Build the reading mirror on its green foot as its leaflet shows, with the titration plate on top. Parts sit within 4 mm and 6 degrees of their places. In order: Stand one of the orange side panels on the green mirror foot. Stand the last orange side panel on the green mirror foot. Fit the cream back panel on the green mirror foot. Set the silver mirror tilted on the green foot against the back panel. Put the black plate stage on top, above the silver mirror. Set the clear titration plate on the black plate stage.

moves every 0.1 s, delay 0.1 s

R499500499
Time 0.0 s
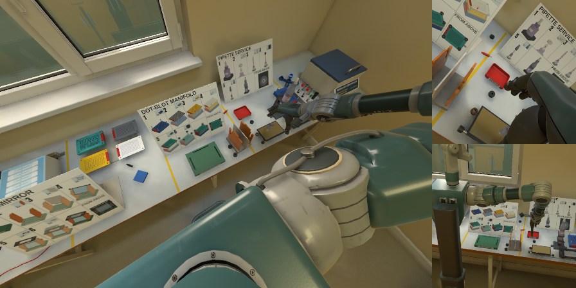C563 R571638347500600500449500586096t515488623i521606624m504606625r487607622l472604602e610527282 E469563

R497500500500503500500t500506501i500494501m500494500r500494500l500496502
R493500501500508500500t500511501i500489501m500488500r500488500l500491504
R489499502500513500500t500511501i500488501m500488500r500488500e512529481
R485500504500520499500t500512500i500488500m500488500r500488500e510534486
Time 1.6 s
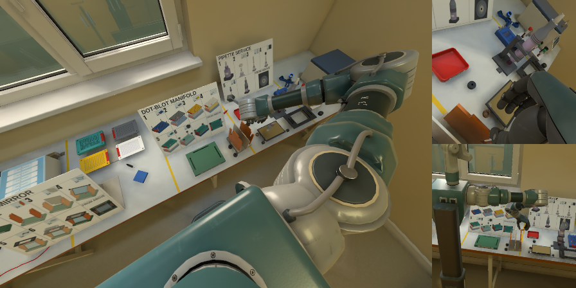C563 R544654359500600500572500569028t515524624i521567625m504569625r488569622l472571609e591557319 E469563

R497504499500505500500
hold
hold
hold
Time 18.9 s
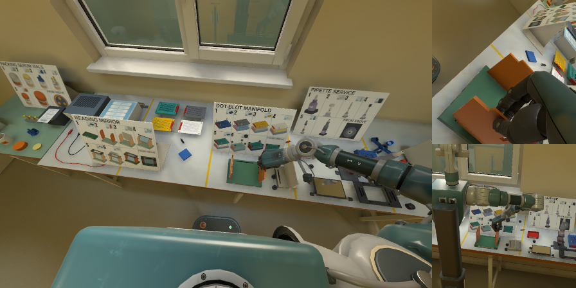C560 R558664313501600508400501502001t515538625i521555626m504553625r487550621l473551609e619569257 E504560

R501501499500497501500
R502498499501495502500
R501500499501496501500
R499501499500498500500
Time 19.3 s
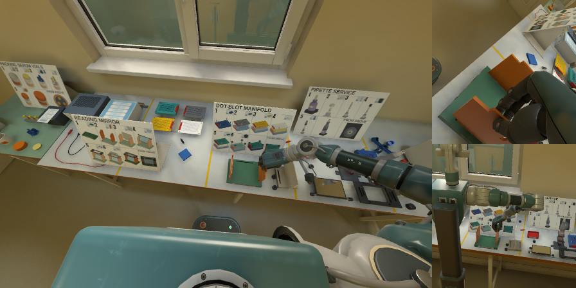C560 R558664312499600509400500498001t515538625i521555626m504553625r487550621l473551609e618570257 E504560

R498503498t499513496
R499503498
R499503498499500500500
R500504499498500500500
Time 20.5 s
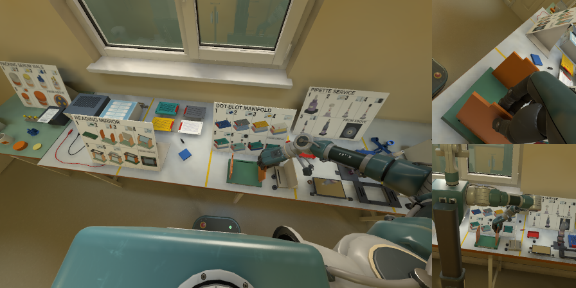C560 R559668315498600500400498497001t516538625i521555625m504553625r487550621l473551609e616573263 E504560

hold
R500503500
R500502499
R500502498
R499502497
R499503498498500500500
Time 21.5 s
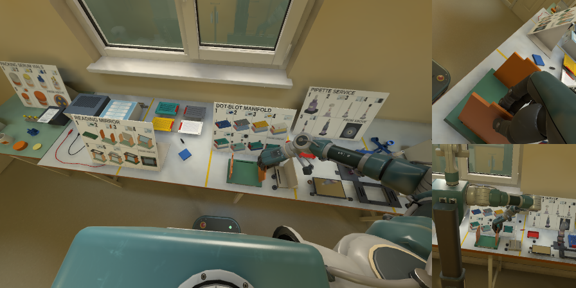C560 R559668314497600495400497497001t515538624i521555625m504553625r487550621l473551609e615574264 E504560

R500508506497500500500
R500508502r500499500
R500507500
hold
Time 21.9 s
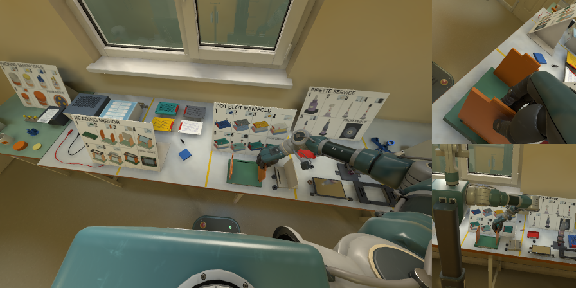C560 R559671316497599490400496497001t515538625i521555625m504553625r488550621l473551609e613576268 E504560

R500504500
R500504500
hold
Rt498515494i499490496m501496498r500498499
Rt499520492i499488495m501495498
Rt499521492i499487495r501497499
R500500499
R500497498
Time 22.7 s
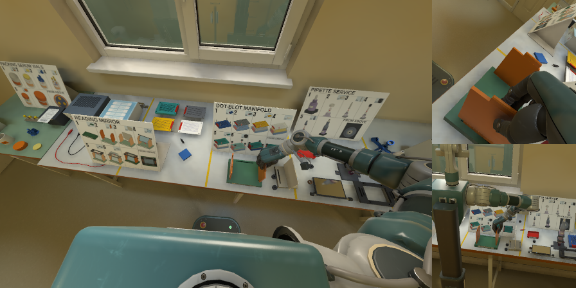C560 R559671316497599490400496497001t515538624i521555625m505553625r488550621l473551609e613577268 E504560

R500495498501501500500
R499493498
hold
hold
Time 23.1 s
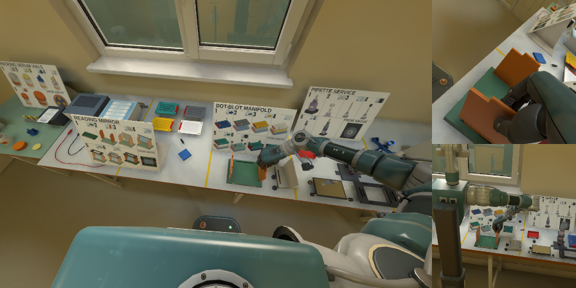C560 R559670315496600491400496498001t514538625i521555625m505553625r488550622l473551609e613576266 E504560

R499498499
hold
R499499499
hold
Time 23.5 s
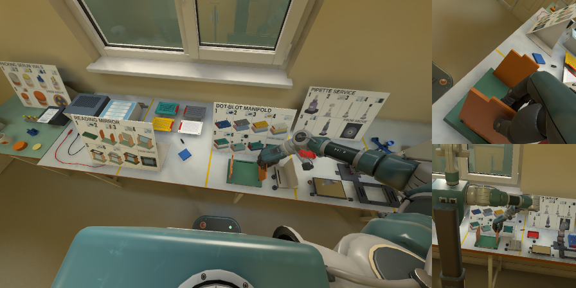C560 R559669315497600491400496498001t514538625i521555625m505553625r488550622l473551609e613575266 E504560

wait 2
R498499499499500500500
R497499498498501499500
R497500498
R498502498
R499503498
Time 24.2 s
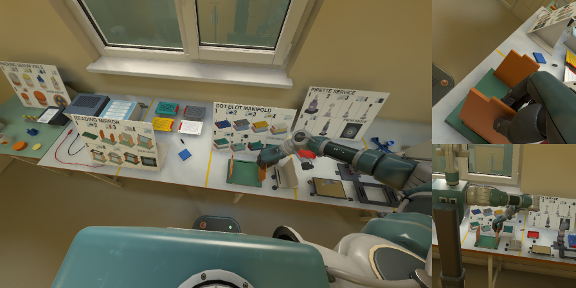C560 R558669315497599489400497499001t514538625i521555625m505553625r488550622l473551609e613575266 E504560

R499503498
R498502498499500500500t500521492m500494497
R498502498498500500500
R499504501495500501500
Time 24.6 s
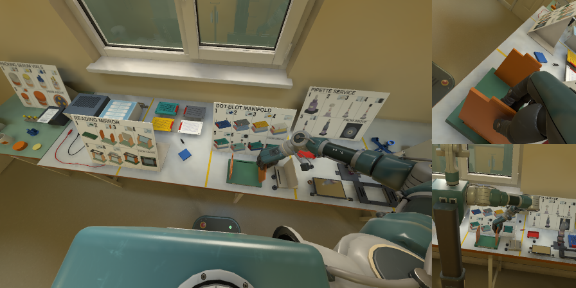C560 R558670315497599489400497499001t514538625i521555625m505553625r488550622l473551609e613576267 E504560

R500505505493500501500e490506517
R500505506494500501500
R499504504
R499504500
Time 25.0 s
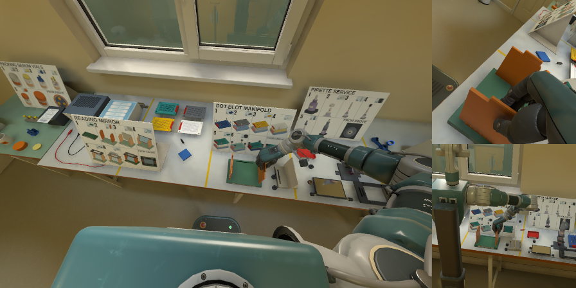C560 R559673316496598481400495499001t515538625i521555625m504552625r488550622l473551609e610578271 E504560

R499503499
hold
hold
hold
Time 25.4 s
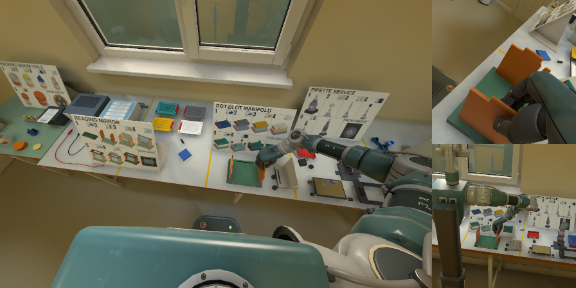C560 R559674317496598481400495499001t515538625i521554625m504552625r488550622l473551609e609579272 E504560

Rt500511497i499494498m500497499r500498499
Rt499500500i500499500m500499500r500499500
Rt500499500i500501500m500501500r500501500l500501500
Rt500499500i500502500m500502500r500502500l500502500
Rt500499500i500502500m500503500r500503500l500503500
Rt500498500i500503500m500503500r500503500l500504500
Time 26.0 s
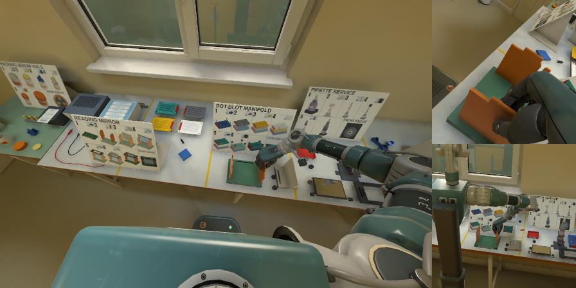C560 R559674317496598481400495499006t515535625i521557626m504555625r488552622l473553609e609579272 E504560

R499499499t500493499i500508500m500509500r500513500l500511500
Rt500492499i500509500m500511500r500511500l500513500
hold
Rr500505500l500507500
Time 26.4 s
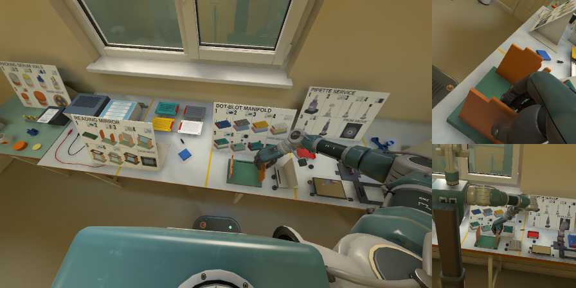C560 R559674316496598481400495499021t515529624i521565625m504564625r488563622l473564609e609579272 E504560

Rl500503500
hold
hold
Rt500501500
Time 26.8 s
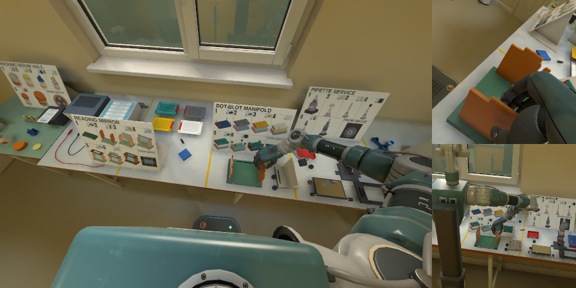C560 R559674316496598481400495499025t515527624i521566625m504567625r488567622l473569609e609579272 E504560

hold
hold
hold
R499489499
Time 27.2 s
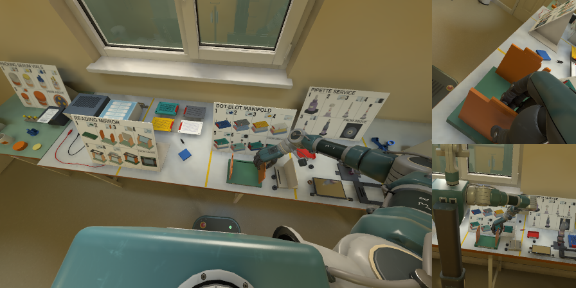C560 R559674317496598481400495499024t515528624i521566625m504567625r488567622l473569609e609579272 E504560

R499478499t500498500i500502500m500502500r500502500l500502500
R500470499
R503468497501499501500
R518469495503498500500
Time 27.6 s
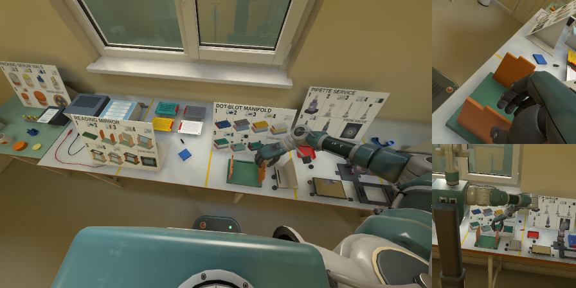C560 R559665316495598481400495499027t515526624i521568626m504568625r488568622l473570609e612575270 E504560

R536473492505497499500
R553484489508497498500
R561494487509496498500
R560503487509495498500
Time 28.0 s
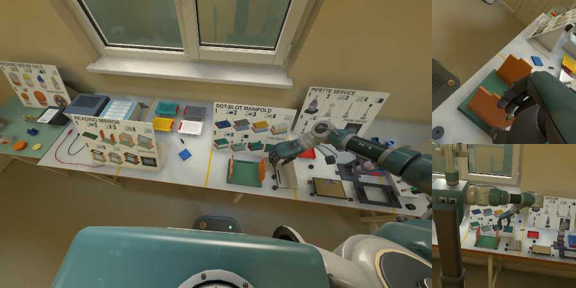C560 R575657313498599489400497495028t515526624i521568626m504569625r488569622l473570609e618568260 E504560

R553507489508496499500
R536512492505497499500
R520513496503498499500
R507510498
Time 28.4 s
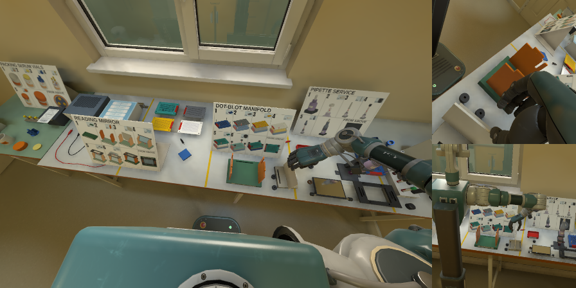C560 R594660310499600499401499489028t515526624i521568626m504569625r488569622l473570609e620566252 E504560

R502504499501500499500
hold
hold
hold
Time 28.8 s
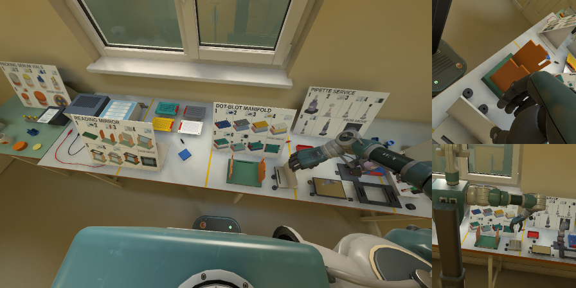C560 R596662310500600500401500489028t515526624i521568626m504569625r488569622l473570609e620566252 E504560

hold
R498508499
R498517499t500503500i500497500m500497500r500497500l500497500
R498522499t500505500i500495500m500495500r500495500l500495500
R499521499i500494500m500495500r500495500l500495500
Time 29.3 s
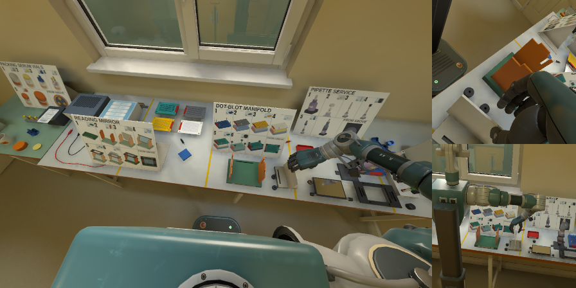C560 R596666310500600500401500489025t515527624i521567626m504567626r488567622l473569609e619569254 E504560

R498520499t500504500i500494500m500495500r500495500l500495500
R499517499t500504500i500494500m500495500r500495500l500495500
R499510499t500504500i500494500m500495500r500495500l500494500
R499503499t500504500i500494500m500494500r500495500l500494500
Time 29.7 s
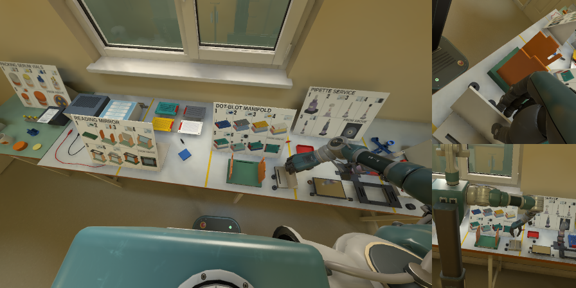C560 R596674310500600500401500489012t515533624i521559626m504560626r488560622l472562609e617573257 E504560

Rt500504500i500494500m500494500r500495500l500494500
Rt500504500i500494499m500494499r500495500l500494500
Rt500504500m500495499r500494500
Rt501504499m500500499r500493500l500495500
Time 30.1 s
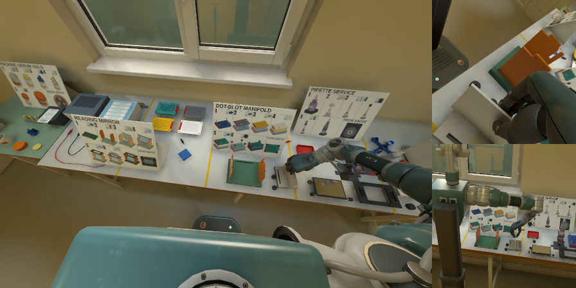C560 R596675310500600500401500489003t515536625i521554626m504554625r488555622l472555610e617573257 E504560

R499499499500501500500t501510496i499494498m500500499
Rt502515494i499491496m500498498
R499498499i499490496r500497498
R499490499t501514495m500497499l501499500
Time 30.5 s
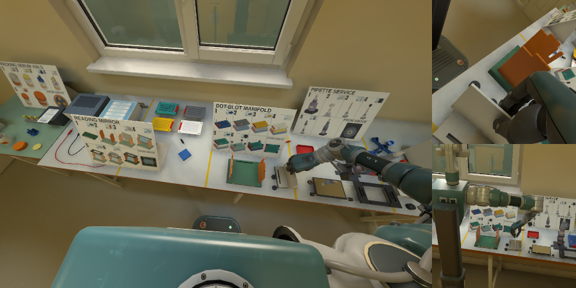C560 R596675310500600500401500490000t515538624i521553626m504552624r488549622l472550610e617573256 E504560

R499479499i499490496
R499470499
R499463499
R499453499
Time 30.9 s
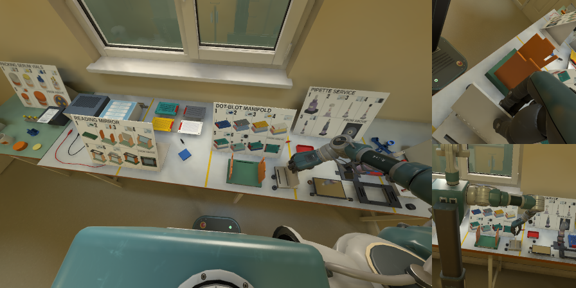C560 R595666310500600500401500490000t515538624i520553626m504551624r487548621l473549610e620568252 E504560

R498443500500498500500
R491440504500493500500
R482444508500486500500
R470460515501477500500e496496523
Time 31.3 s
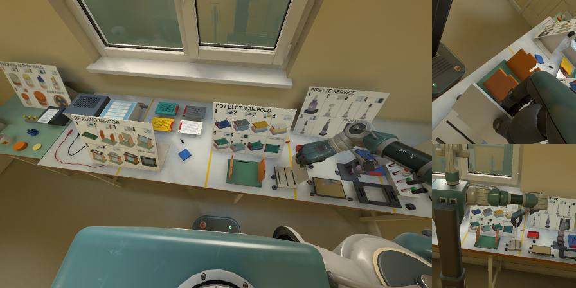C560 R594647311500600501401500486000t515538624i520553626m504551624r487548621l473549610e621561247 E504560

R462477520501470501500
R457491523501467501500
R457497522501466501500
R457499520501466501500
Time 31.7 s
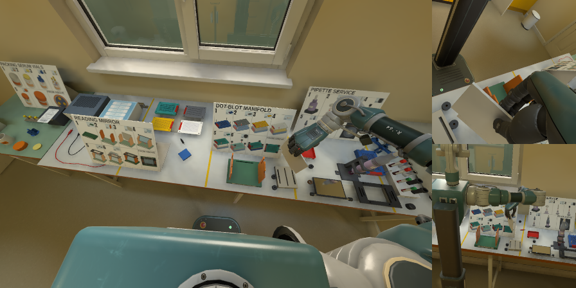C560 R581636318499600502413500450000t515538624i520553626m504551624r487548621l473549610e618562260 E504560

R457498520501466501500
R457499521501467501500
R457499521501467501500t500514495i500489496r501499500
R457500521501466501500e461501547
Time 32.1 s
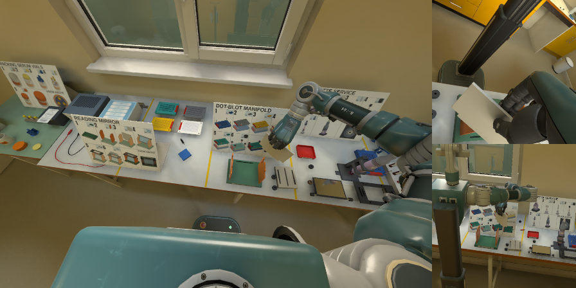C560 R562636328495600502451499413000t515538624i520553626m504551624r487548621l473549610e604567285 E504560

R458502521502467501500e459501543
R463514518502471500500
R470528513501477500500
R483541507501486500500
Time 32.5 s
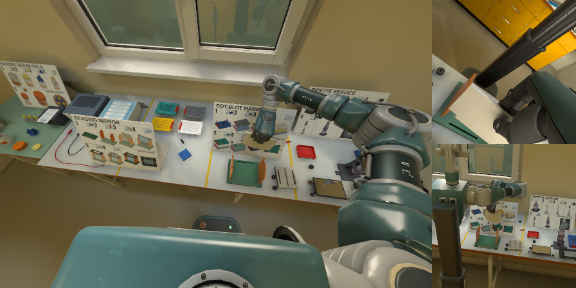C560 R548638336494600501489501401000t515538624i522553626m504552624r488549622l473549610e592567297 E504560

R493547502
R499549499
R499546498
R499537499
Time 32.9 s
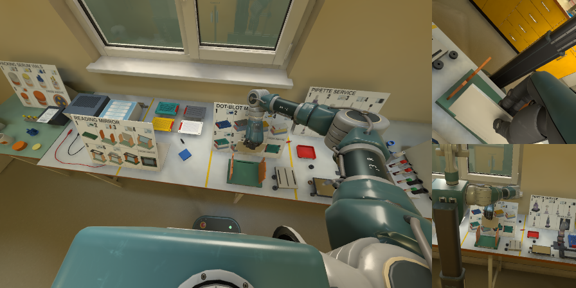C560 R544656338493600501501501400000t515538624i522553626m504552624r488549622l473549610e583576302 E504560

R499526499
R499513499
hold
R499500499500500500500
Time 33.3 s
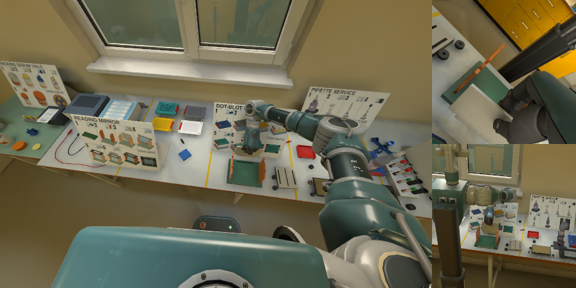C560 R544668338493600501501501400000t515538624i522553626m504552624r488549622l473549610e578582302 E504560

R499499499
hold
hold
R498500493499501501500
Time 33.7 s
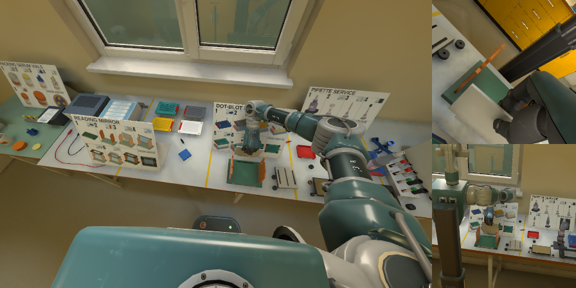C560 R544668338493600501501501400000t515538624i522553626m504552624r488549622l473549610e578583302 E504560

R498502486497501501500
R498503483496501501500t499514495i499490496r500497498
R498503484496501501500
R498503490
